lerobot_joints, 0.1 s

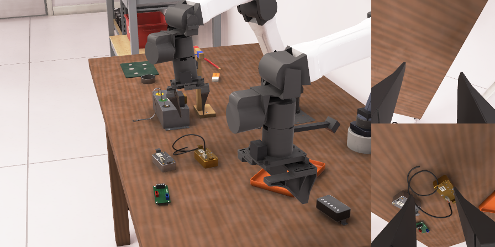R joints 17 27 74 76 76 -51, 418 -181 104, -2 25 -97, -93 35 11, 56. L joints 0 23 79 77 89 1, 396 296 114, 2 -1 -100, -2 100 -1, 75. Camera 955 1204 706, -32 -86 -39, -93 36 -3
{"right_j1.pos": 17.1, "right_j2.pos": 27.0, "right_j3.pos": 73.9, "right_j4.pos": 76.1, "right_j5.pos": 75.9, "right_j6.pos": -51.2, "right_grip.pos": 75, "left_j1.pos": 0.1, "left_j2.pos": 22.7, "left_j3.pos": 78.6, "left_j4.pos": 77.3, "left_j5.pos": 89.2, "left_j6.pos": 1.2, "left_grip.pos": 100}

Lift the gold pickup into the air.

{"right_j1.pos": 18.1, "right_j2.pos": 26.6, "right_j3.pos": 75.0, "right_j4.pos": 74.7, "right_j5.pos": 73.9, "right_j6.pos": -58.1, "right_grip.pos": 75, "left_j1.pos": 0.1, "left_j2.pos": 22.7, "left_j3.pos": 78.6, "left_j4.pos": 77.3, "left_j5.pos": 89.2, "left_j6.pos": 1.2, "left_grip.pos": 100}
